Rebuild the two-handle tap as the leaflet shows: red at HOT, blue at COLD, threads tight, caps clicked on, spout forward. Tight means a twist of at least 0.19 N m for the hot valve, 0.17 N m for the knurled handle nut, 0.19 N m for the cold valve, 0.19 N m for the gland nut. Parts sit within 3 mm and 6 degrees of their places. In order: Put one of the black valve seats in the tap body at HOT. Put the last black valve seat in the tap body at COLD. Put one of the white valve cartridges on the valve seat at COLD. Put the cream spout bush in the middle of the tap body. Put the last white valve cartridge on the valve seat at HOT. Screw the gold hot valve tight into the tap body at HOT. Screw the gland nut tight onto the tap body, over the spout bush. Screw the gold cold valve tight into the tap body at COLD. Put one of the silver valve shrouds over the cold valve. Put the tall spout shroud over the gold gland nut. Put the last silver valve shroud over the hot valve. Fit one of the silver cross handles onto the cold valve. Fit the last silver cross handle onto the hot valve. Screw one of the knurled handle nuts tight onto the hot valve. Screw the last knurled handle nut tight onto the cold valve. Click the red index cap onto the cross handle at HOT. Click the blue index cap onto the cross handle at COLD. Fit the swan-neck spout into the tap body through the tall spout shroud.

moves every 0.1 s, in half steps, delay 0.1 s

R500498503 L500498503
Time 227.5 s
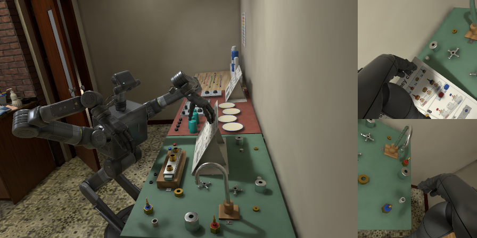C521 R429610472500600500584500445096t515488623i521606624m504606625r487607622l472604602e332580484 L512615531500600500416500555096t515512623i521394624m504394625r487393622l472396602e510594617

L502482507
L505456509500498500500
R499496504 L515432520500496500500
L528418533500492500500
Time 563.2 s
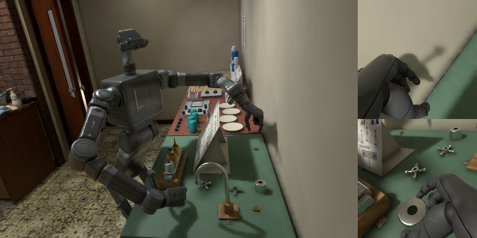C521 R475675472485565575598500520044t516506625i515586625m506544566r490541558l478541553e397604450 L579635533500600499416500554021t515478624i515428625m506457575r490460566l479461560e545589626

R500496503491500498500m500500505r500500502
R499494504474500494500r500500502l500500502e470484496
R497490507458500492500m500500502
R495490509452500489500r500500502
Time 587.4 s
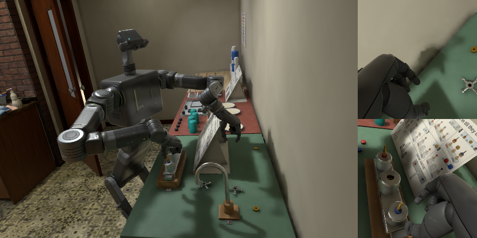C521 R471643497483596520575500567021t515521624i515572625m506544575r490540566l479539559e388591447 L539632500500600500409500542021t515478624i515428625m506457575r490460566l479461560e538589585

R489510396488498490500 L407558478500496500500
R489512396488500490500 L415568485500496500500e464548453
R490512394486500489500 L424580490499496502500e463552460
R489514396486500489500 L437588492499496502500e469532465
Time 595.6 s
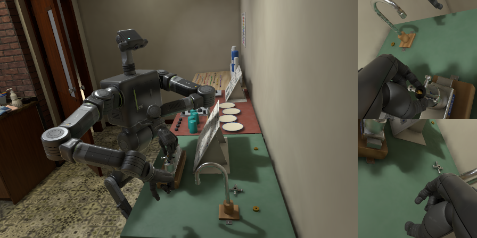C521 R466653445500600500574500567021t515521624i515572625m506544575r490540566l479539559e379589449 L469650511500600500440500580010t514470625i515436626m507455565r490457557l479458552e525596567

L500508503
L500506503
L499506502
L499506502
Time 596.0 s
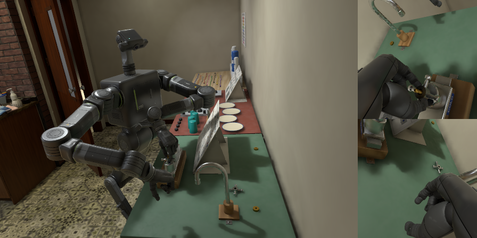C521 R466653445500600500574500567021t515521624i515572625m506544575r490540566l479539559e379589449 L469651511500600500440500580010t514470625i515436626m507455565r490457557l479458552e525597567

L500506503
hold
L500496503t502492498i501508498l500501500
Lm500500499
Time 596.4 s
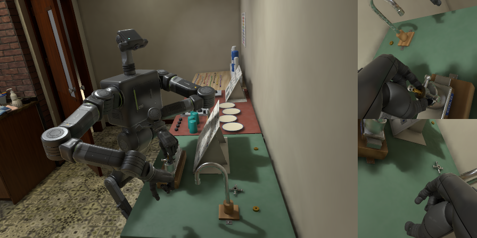C521 R466653445500600500574500567021t515521624i515572625m506544575r490540566l479539559e379589449 L469652511500600499440501580009t514470625i515436626m507455565r490457557l479458552e525597567

L499498502r500500499
Ll500499499
hold
hold
Lt501495499i501505499
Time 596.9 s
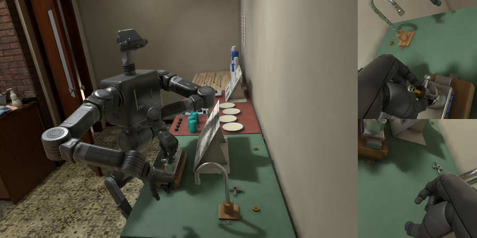C521 R466653445500600500574500567021t515521624i515572625m506544575r490540566l479539559e379589449 L469652511500600500440500580009t515470625i515436626m507455564r490457557l478458551e525597567

Lt500499500i500501500l500501500
Lt500501500i500499500
Lt500501500i500499500
Lt500502500i500498500
Lt501503500i500497500
Lt501506500i500494500m500500502r500501502l501500501
Lm500499504r500503503l501501505
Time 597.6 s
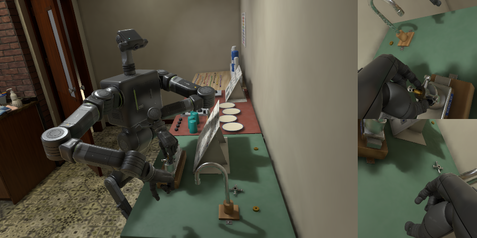C521 R466653445500600500574500567021t515521624i515572625m506544575r490540566l479539559e379589449 L469652511500600500440500580015t515474625i515433626m507455564r490458557l478459551e525597567

Lm500500506r500502506
Lt500501500m500500506r500501504l500501503
Lm500501505r500501503l500500502
Lm500501504r500500502l500500502
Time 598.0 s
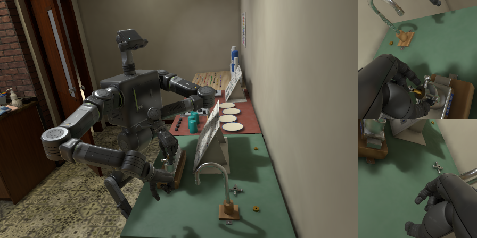C521 R466653445500600500574500567021t515521624i515572625m506544575r490540566l479539559e379589449 L469652511500600500440500580021t515478625i515428626m507455571r490460562l478460556e525597567

Lr500500502
Lr500500502l500500502
Lr500500502
hold
Ll501501501
hold
Lt500506501i499493501
Lt500517501i499480501
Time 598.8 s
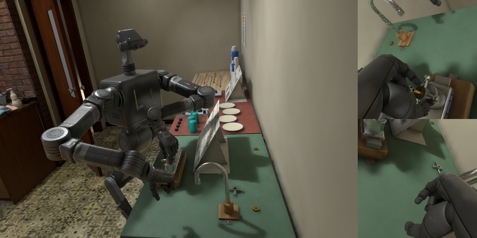C521 R466653445500600500574500567021t515521624i515572625m506544575r490540566l479539559e379589449 L469652511500600500440500580021t515478625i515428626m507456574r490460566l479461560e525597567

Lt500527500i500472499
Lt500527497i501475496
Lt500518497
hold
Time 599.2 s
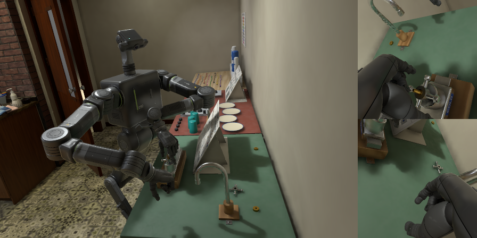C521 R466653445500600500574500567021t515521624i515572625m506544575r490540566l479539559e379589449 L469652511500600500440500580064t515507624i515399625m507456574r490460566l479461560e525597567

hold
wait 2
R507484523502516501500 L507468508t500496501i500504500
R515470545503532503500 L518438512t500490501i500509500
R526466563506548505500 L541422523t500487501i500509500
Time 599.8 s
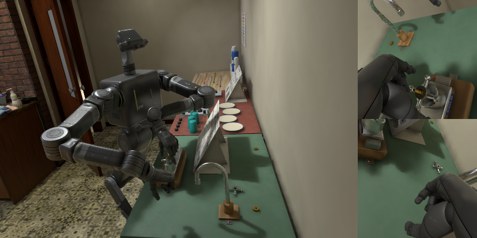C521 R467652446500600501577500564021t515521624i515572625m506544575r490540566l479539559e378589449 L469650511500600500440500580068t515511623i515400626m507456574r490460566l479461560e525596567

R537472571509558505500 L560424533t500488499i500506498
R549478573510562503500 L577428539t500489494i500508490
R554484567509562502500 L581436540t500488487i500511483e550462582
R562490560509562502500 L584444542t501489484i501510484e543466589
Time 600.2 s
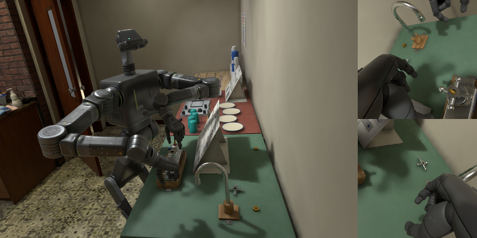C521 R476646462498600508597500525021t515521624i515572625m506544575r490540566l479539559e378587449 L483633518500600499440501580042t515493621i515416620m507456574r490460566l479461560e537584582

R567492554510564500500 L586448544t501491488i501509491e539470598
R577494547511564499500 L592450546i500503498
R583500541510562498500 L593454547i500503500
R588506535508560496500 L593458547t500498499
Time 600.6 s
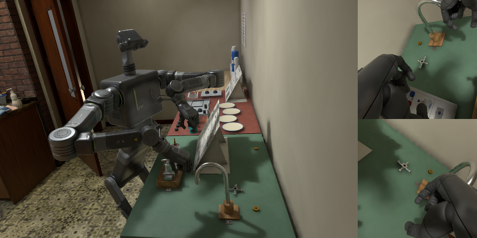C521 R488645471502599514599500486021t515521624i515572625m506544575r490540566l479539559e388590447 L499624525500600499440501580026t516482607i516425608m507456574r490460566l479461560e544579599

R590508529508558496500 L595460548t500496499i501504498m500500499r500499499l500500499
R589514523508554496500e604536518 L595466548t500499500i500501500m499500500r500499500l500499500
R592520520507552495500e607538527 L596470550t500498500i500503499l500500499
R591524515504550495500e605540536 L596474550t500501501i500499501m500500501l500500501
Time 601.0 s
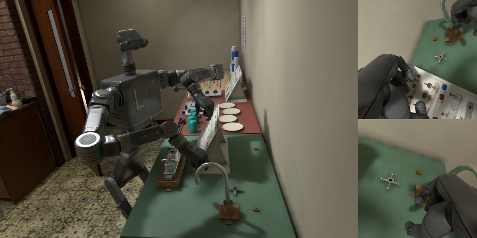C521 R510648478512598518582501443021t515521624i515572625m506544575r490540566l479539559e414600450 L522615536500600500440500580022t516479606i517428607m506456574r490460565l479461559e545575628

R591532512504548495500e601540543 L596480550t501500500
R590542506504546495500e598538551 L599486549
R587550504502542494500e590538557 L599494549
R578566502502536494500e576540562 L597508548
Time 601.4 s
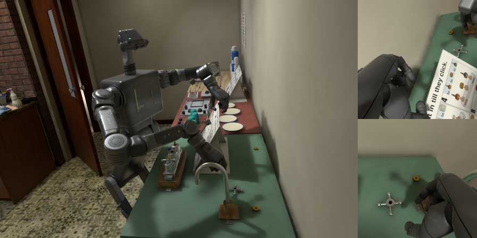C521 R528654480520597517562500422021t515521624i515572625m506544575r490540566l479539559e430606457 L540612545500600500440500580022t517479606i517427608m506456574r490459566l479461560e543575641

R562578499501530496500e562540560 L594520546
R538578497501520498500e539536550 L586540544
R517570498501510498500e519532536 L575560538
R503544497e506518518 L554574526
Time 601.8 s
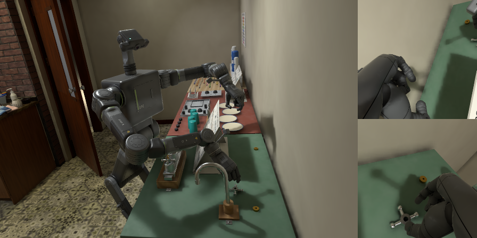C521 R542669480526596513544500410021t515521624i515572625m506544575r490540566l479539559e444614469 L561617554500600500440500580022t517479606i517427608m506456574r490459566l479461560e539578652

R497518497 L533582516
L514568509
L505546504
L499522502
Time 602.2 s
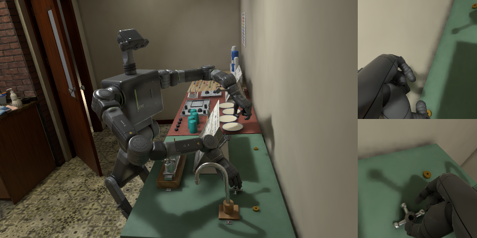C521 R543675480527596513543500410021t515521624i515572625m506544575r490540566l479539559e444617471 L570634559500600500440500580022t517479606i517427608m506456574r490459566l479461560e537583655

hold
L496498499
hold
hold
hold
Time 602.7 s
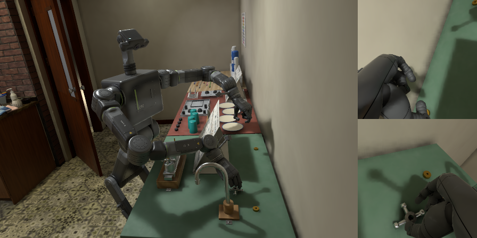C521 R543675480527596513543500410021t515521624i515572625m506544575r490540566l479539559e444617471 L570636559500600500440500580022t517479606i517427608m506456574r490459566l479461560e537584655

R497498497 L497496497
R495498496 L495496496
hold
hold
hold
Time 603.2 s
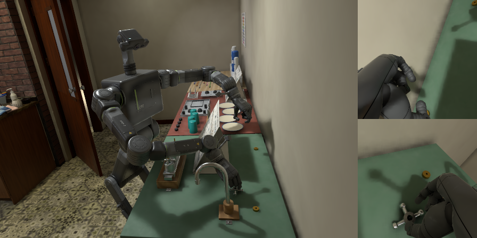C521 R543675479527596513543500410021t515521624i515572625m506544575r490540566l479539559e444617471 L570635558500600500440500580022t517479606i517427608m506456574r490459566l479461560e537584655

R496514505
R494528508500502500500
R495534506
R497526500
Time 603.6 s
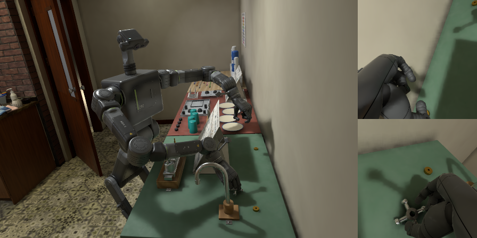C521 R542680480526596513542500409021t515521624i515572625m506544575r490540566l479539559e444619473 L570635558500600500440500580022t517479606i517427608m506456574r490459566l479461560e537584655

R497516500
hold
L496498499
Rt500504500i500498500
Rt500506500i500496500
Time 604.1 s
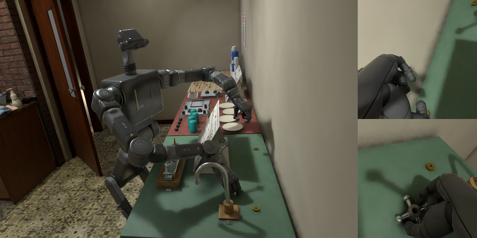C521 R542682480526596513542500409021t515522624i515572625m506544575r490540566l479539559e444620474 L570636558500600500440500580022t517479606i517427608m506456574r490459566l479461560e537584655

Ri500496500
Rt500505500i500496500
Rt500504500i500496500
Rt500504500i500496500
